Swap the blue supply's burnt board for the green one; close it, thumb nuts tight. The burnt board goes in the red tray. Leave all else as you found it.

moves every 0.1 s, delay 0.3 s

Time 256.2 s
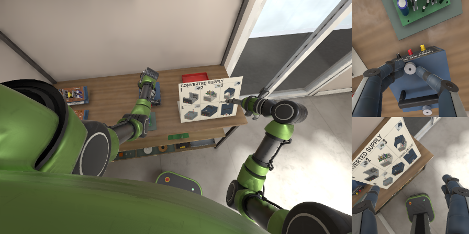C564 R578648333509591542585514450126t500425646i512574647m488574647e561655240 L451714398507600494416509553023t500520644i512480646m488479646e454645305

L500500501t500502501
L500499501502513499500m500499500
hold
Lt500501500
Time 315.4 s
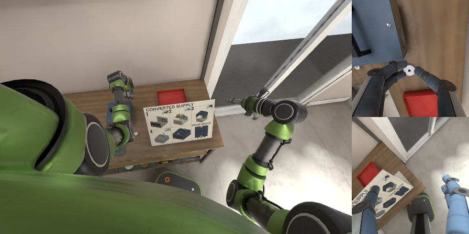C564 R578648333509591542585514450126t500425646i512574647m488574647e562655240 L425713401498600493525508596013t500516644i512486646m488485646e441645305

L504542500
L501532498
L500522498
L500515499
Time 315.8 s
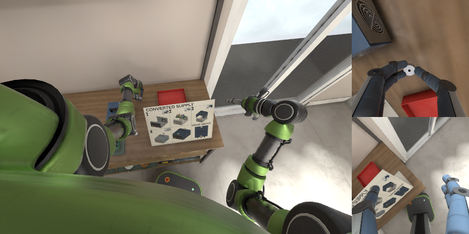C564 R578648333509591542585514450126t500425646i512574647m488574647e562655240 L433729404497600493538508592013t500516644i512486646m488485646e442641313

L500509499
hold
L501501498
hold
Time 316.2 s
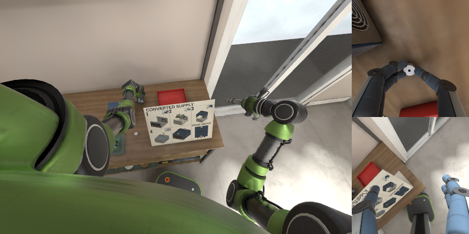C564 R578648333509591542585514450126t500425646i512574647m488574647e562655240 L433737404497600493538507592013t500516644i512486646m488485646e441637317

hold
Lt500488496i500509497m500510496
L500499499500501500500t500497499i500502499m500502499
L500499499500502500500t500501500i500499500m500499500
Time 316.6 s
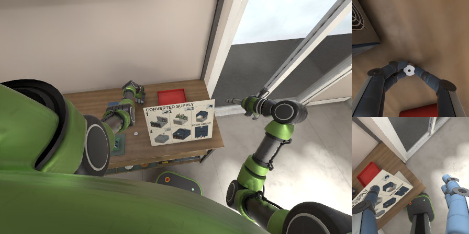C564 R578648333509591542585514450126t500425646i512574647m488574647e562655240 L433738404497600494538507592013t500516644i512486646m488485646e441637318

Lt500502500i500498500m500498500
L500498498t500503500i500497500m500497500
L500497498t500505500i500494500m500494500
L500492498t500513501i500487500m500487500
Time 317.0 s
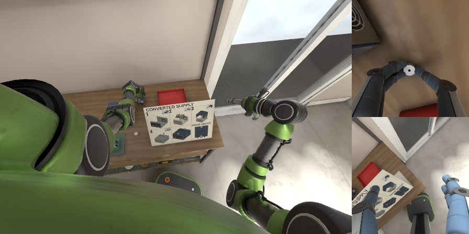C564 R578648333509591542585514450126t500425646i512574647m488574647e562655240 L433738404497600494539507592016t500517644i512484646m488484646e441637318

L501485499t500510501i500489500m500489500
L501472499i500493500m500493500
L501459498500501500500
L500447498
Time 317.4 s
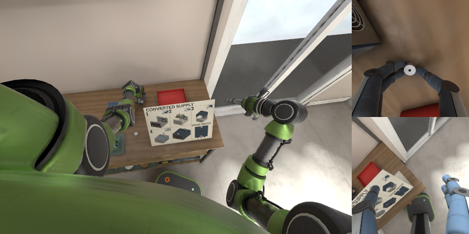C564 R578648333509591542585514450126t500425646i512574647m488574647e562655239 L433737404497600494540507591033t500526645i512476646m488476646e441638316

L499441497501500500500
L494440492504497502500
L488443485507494504500
L479456476514489508500
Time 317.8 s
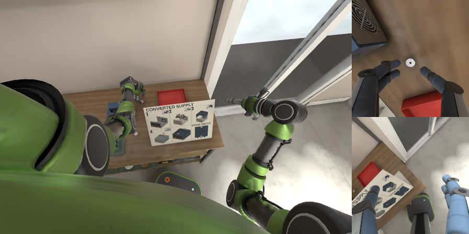C564 R578648333509591542585514450126t500425646i512574647m488574647e562655240 L433726404497600494541507591041t500530645i512471646m488471646e442642310

L471469467518485512500
L463480458519481514500
L458483453516479515500
L454484452506478514500
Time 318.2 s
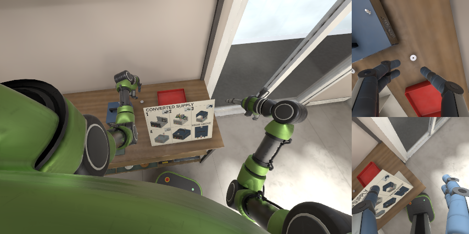C564 R578648333509591541585514450126t500425646i512574647m488574647e562655239 L430708401493600501535501594041t500530645i512471646m488471646e444648298

L452485453497477512500
L455487458489478508500
L460489464485480506500
L470491473486485503500
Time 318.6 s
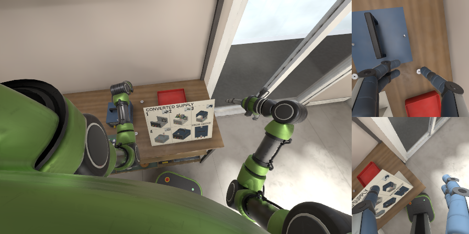C564 R578647333509590542585515450126t500425646i512574647m488574647e562655240 L414701386474596514512488599041t500530645i512471646m488471646e447655276

L478493480489489502500
L488497487493494501500
L494499493
hold
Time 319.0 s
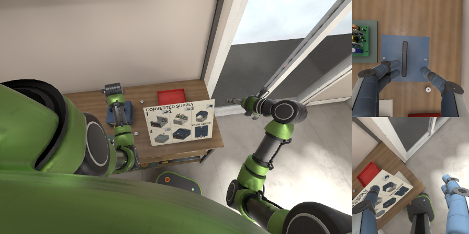C564 R578648333509591542585514450126t500425646i512574647m488574647e562655240 L402697374468594495492503600041t500530645i512471646m488471646e446655277

hold
hold
L500500500
hold
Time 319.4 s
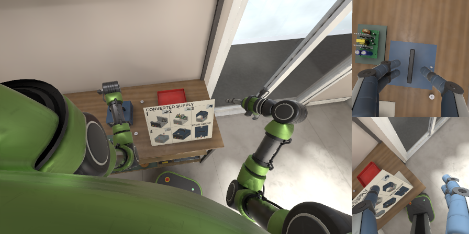C564 R578648333509591542585514450126t500425646i512574647m488574647e562655240 L400697372467594490488507599041t500530645i512471646m488471646e445655278

L500502499t500495500i500505500m500504500
L500507499
L500513498m500504500
L500519499499499501500t500495500i500505500m500504500
L499521499t500496500i500504500m500504500
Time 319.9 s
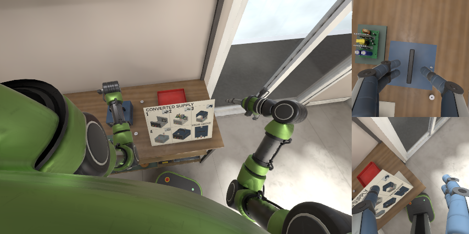C564 R578648333509591542585514450126t500425646i512574647m488574647e562655240 L400697372467594489488507599040t500529645i512472646m488472646e445655279

L500520499t500496500i500504500m500504500
L500517499t500495500i500504500m500504500
L500514498i500504500m500504500
L500512499t500496500i500504500m500504500
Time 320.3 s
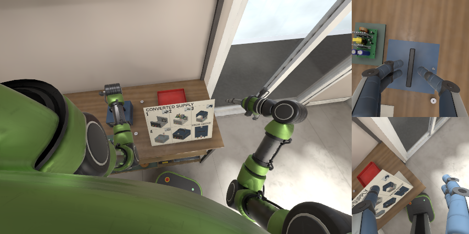C564 R578648333509591542585514450126t500425646i512574647m488574647e562655240 L399703372467594488487508599028t500523645i512478646m488477646e445655279

L500509499t500496500i500504500m500504500
L500506499t500496500i500504500m500504500
Lt500496500i500504500m500504500
Lt500496500i500502500m500504500
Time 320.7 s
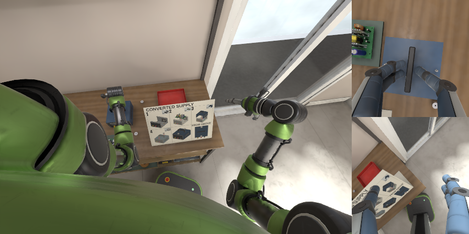C564 R578648333509591542585514450126t500425646i512574647m488574647e562655240 L399709372466593488487508599018t500517645i512483646m488482646e445655279

Lt500495500i500499500m500501500
Lt500496498i500504498m500503499
Lt500488494i500511496m500510496
Lt500481489i500518493m500516493
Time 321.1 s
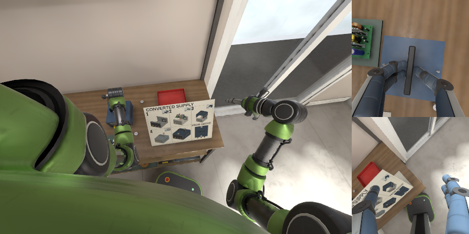C564 R578648333509591542585514450126t500425646i512574647m488574647e562655240 L399710373466593488487508599011t500513646i512484647m488485647e445655279

Lt500480489i500518493m500517493
L501496498i500518493m500517493
L501491498
L501481499
L500467500i500518492
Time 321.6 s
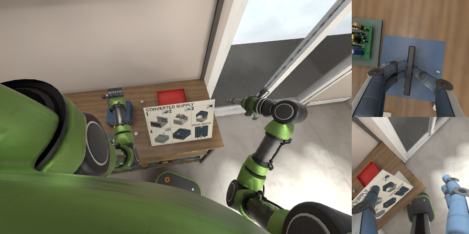C564 R578648333509591542585514450126t500425646i512574647m488574647e562655240 L399710372466593488487508599008t500511644i512486646m488486646e446655278

L501454500
L501444499
L499440499
L496439498
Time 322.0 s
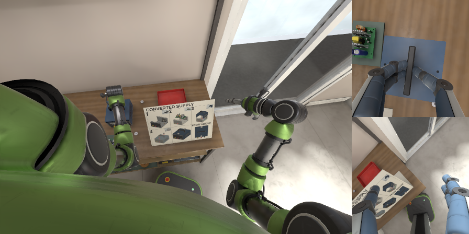C564 R578648333509591542585514450126t500425646i512574647m488574647e562655240 L399702372466593488487508599008t500511644i512486646m488486646e446655279

L484448497
L465462495
L448479492
L438492491
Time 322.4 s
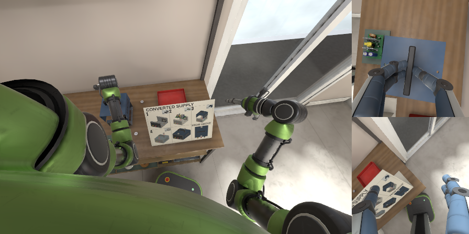C564 R578648333509591542585514450126t500425646i512574647m488574647e562655240 L399685372466593489487507599008t500511644i512486646m488486646e445654281

L433500490
L432503491
L432505490
L433505491
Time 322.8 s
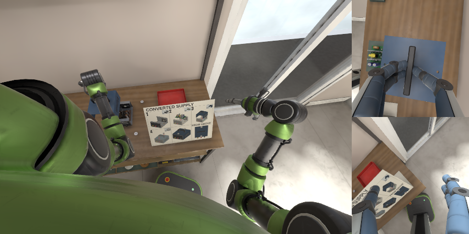C564 R578648333509591542585514450126t500425646i512574647m488574647e562655240 L382679370467594488487508599008t500511644i512486646m488486646e440653285

L439512491
L449523492
L464536493
L480546495
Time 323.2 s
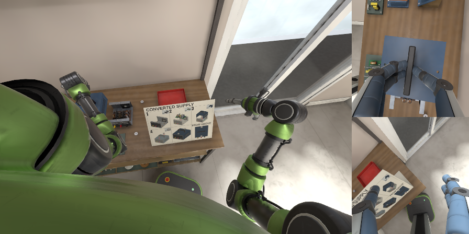C564 R578648333509591542585514450126t500425646i512574647m488574647e562655240 L360681368467594488487508599008t500511644i512486646m488486646e431650289

L493550497
L500550498
L502544499
L502535499
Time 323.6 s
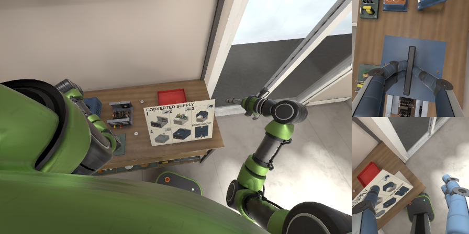C564 R578647333509591542585514450126t500425646i512574647m488574647e562655240 L348696367467594488487508599008t500511644i512486646m488486646e425648291

L502525499
L501517498
L501511498
hold
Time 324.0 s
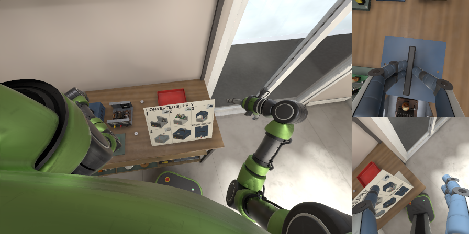C564 R578648333509591542585514450126t500425646i512574647m488574647e562655240 L348708367467593488487508599008t500511644i512486646m488486646e425648291

hold
hold
hold
Lt500490496i500509497m500509497
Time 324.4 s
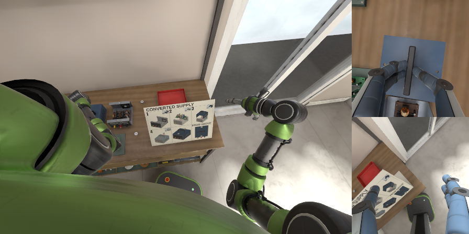C564 R578648333509591542585514450126t500425646i512574647m488574647e562655240 L348712367466593488487508599008t500511644i512487646m488486646e425648291

L501498499t500501500i500501500m500501500
L501497499t500501500i500499500m500499500
L501497499t500502500i500497500m500497500
L501496499t500503500i500496500m500496500
L501495499t500509500i500492500m500492500
L501492499t500518501i500485500m500484500
L501486498t500524501i500478500m500478500
